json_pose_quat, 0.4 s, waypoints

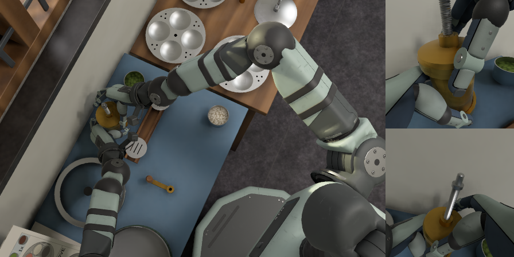R 607 -6 101, 4 56 -83, 100 -8 -1, 79, tips 12 -7 104, 20 84 106, 5 85 106, -9 34 53. L 607 -3 16, 12 -66 -74, -98 -18 1, 64, tips 12 0 105, 20 -76 106, 6 -77 105, -9 -36 46. Base. Camera 252 125 1272, 13 -19 -97, -80 -61 1
{"right": {"position": [0.607, -0.006, 0.101], "rotation": [0.202, -0.704, -0.646, -0.215], "gripper": 0.079, "thumb": [0.012, -0.007, 0.104], "index": [0.020, 0.084, 0.106], "middle": [0.005, 0.085, 0.106], "ring": [-0.009, 0.034, 0.053]}, "left": {"position": [0.607, -0.003, 0.016], "rotation": [0.233, 0.719, -0.595, 0.275], "gripper": 0.064, "thumb": [0.012, 0.000, 0.105], "index": [0.020, -0.076, 0.106], "middle": [0.006, -0.077, 0.105], "ring": [-0.009, -0.036, 0.046]}, "base": [0.000, 0.000, 0.000]}

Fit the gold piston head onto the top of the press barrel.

{"right": {"position": [0.610, -0.006, 0.103], "rotation": [0.265, -0.430, -0.853, -0.132], "gripper": 0.074, "thumb": [0.013, -0.002, 0.106], "index": [0.020, 0.085, 0.106], "middle": [0.005, 0.083, 0.105], "ring": [-0.009, 0.034, 0.056]}, "left": {"position": [0.608, -0.004, 0.016], "rotation": [0.235, 0.719, -0.593, 0.274], "gripper": 0.049, "thumb": [0.017, -0.040, 0.099], "index": [0.017, -0.058, 0.105], "middle": [0.005, -0.057, 0.102], "ring": [-0.009, -0.036, 0.047]}}
